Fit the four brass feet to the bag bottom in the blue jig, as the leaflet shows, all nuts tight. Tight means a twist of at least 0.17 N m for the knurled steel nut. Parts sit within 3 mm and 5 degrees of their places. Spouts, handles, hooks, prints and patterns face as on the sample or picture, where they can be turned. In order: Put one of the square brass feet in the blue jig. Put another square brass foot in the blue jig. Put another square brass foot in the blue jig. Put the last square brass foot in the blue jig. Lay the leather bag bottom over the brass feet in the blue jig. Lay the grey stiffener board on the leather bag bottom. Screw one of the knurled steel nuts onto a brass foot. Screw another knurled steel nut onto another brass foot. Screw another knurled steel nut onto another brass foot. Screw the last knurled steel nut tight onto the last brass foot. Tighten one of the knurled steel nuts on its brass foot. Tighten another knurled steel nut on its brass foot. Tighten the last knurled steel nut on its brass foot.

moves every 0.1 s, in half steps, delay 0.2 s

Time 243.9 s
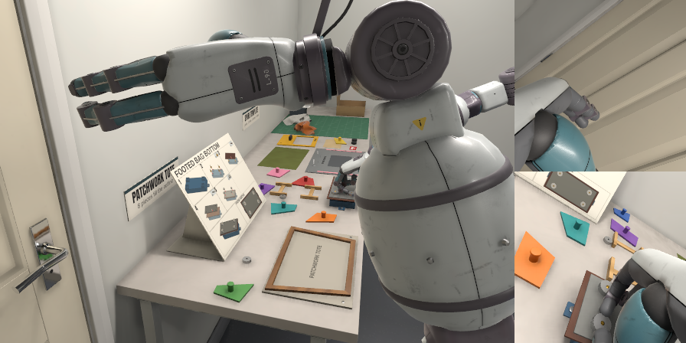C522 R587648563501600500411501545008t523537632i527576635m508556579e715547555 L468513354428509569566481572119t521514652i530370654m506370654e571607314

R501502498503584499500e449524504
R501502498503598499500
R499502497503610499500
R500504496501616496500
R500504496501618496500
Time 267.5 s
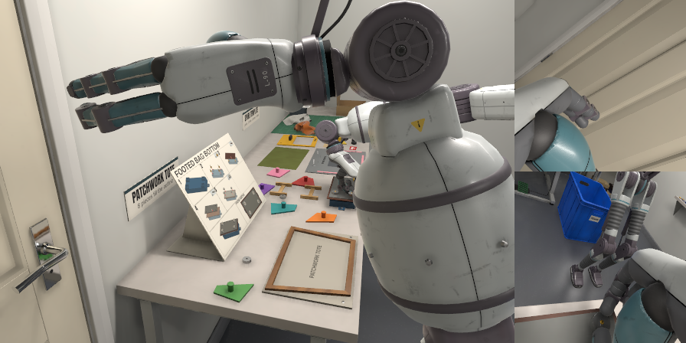C522 R586648561501600501551501414007t524538632i527576634m509554589e667561551 L468514354428510569566481572119t521514652i530370654m506370654e571607314

R500502504499620504500
R502502505499618504500
R502502505499614504500e615454509
R503502503500598506500
R504502501500580506500
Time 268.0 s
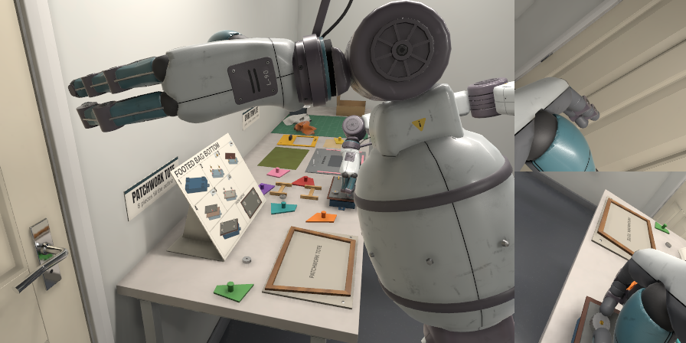C522 R586648562503600501450503414007t524538632i527576634m509554584e693557555 L468513354428509569567481572119t521514652i530370654m506370654e571607314

R503502499500568504500t501503500i500498500m500500501
R502502501501562503500
R503502499501554503500
R503504499499550502500
R503504499499548502500
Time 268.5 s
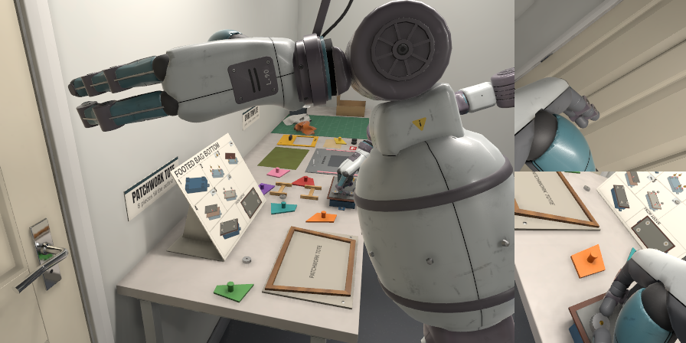C522 R586648563502600500405502469007t524538632i526576635m509554584e710549556 L468513354428509569566481572119t521514652i530370654m506370654e571607314

R503504499501546503500
R503504499502546501500
R503504499502548501500
R501504498502550501500
R501504498502550501500
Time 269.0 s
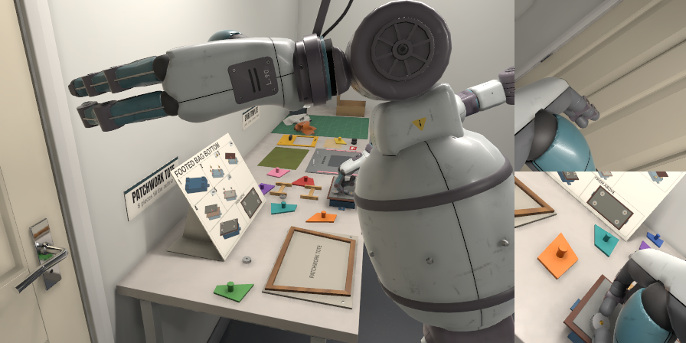C522 R587648563502600500401502512007t524538632i526576635m509554585e715546555 L468513354428509569566481572119t521514652i530370654m506370654e571607314

R501504498502548501500
R500504500502556501500
R501504498500570500500
R501504498502580501500e460518504
R501504498503592499500
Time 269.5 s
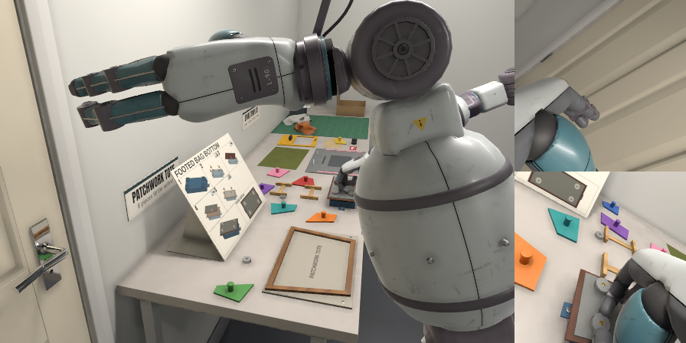C522 R587648563501600500417501555007t524538632i526576635m509554585e715547555 L469513354428509569566481572119t521514652i530370654m506370654e571607314

R501504498503606499500
R500506496501616496500t502503499m500500501
R500504496501618496500e389550493
R499504497501618496500
R497504497501618496500t502503500
